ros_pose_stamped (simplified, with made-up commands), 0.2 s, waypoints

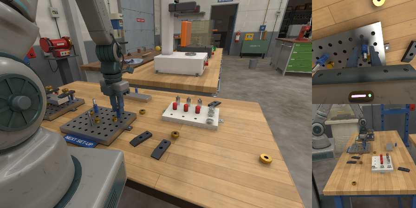R 443 -7 59, 0 0 -100, -42 -91 0, 26. Base. Camera -71 -238 342, 89 13 -44, 13 -99 -3
pose: {position: {x: 0.4432, y: -0.0069, z: 0.0589}, orientation: {x: 0.976, y: -0.217, z: 0.001, w: 0.001}}
gripper: {position: 0.0256}
base: {forward: 0.0000, left: 0.0000, turn_left: 0.000}

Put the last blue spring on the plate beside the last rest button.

pose: {position: {x: 0.4421, y: -0.0075, z: 0.0988}, orientation: {x: 0.976, y: -0.217, z: 0.001, w: 0.001}}
base: {forward: 0.0001, left: 0.0000, turn_left: 0.000}
